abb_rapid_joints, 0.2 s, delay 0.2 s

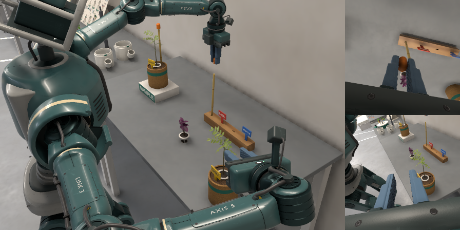R joints 109 89 -101 84 -19 95 -80, 379 -387 1186, 3 94 -33, 100 -5 -5, 24. L joints 110 23 -122 48 -61 86 -146, 617 258 1079, 0 0 -100, 26 -97 -1, 14. Torso joints 434. Base. Camera 106 -877 1675, 22 79 -57, 95 -31 -5
T_ROB_R: MoveAbsJ [108.6,88.6,-100.7,84.0,-19.4,95.0,-80.3], vmax, fine, tool0;
T_ROB_R: g_MoveTo 24.4;
T_ROB_L: MoveAbsJ [110.1,23.3,-121.9,48.2,-60.8,86.1,-146.3], vmax, fine, tool0;
T_ROB_L: g_MoveTo 14.4;
Set_torso [434.3];
Set_base [0.0,0.0,0.0];

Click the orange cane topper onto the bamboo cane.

T_ROB_R: MoveAbsJ [108.6,88.6,-100.7,84.0,-19.3,95.1,-80.3], vmax, fine, tool0;
T_ROB_L: MoveAbsJ [110.3,23.5,-121.9,48.7,-60.9,85.9,-146.1], vmax, fine, tool0;
T_ROB_L: g_MoveTo 0.2;
Set_base [21.3,27.9,-10.8];
